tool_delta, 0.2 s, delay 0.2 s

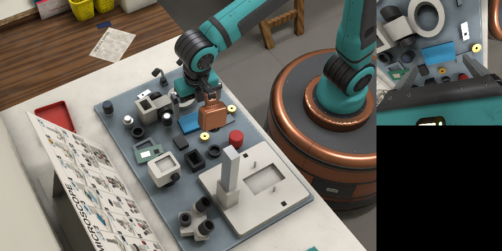R 4 1100 873, 0 100 0, 92 0 40, 110. Camera 1183, -1 80 59, 100 2 0

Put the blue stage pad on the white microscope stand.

R501501519
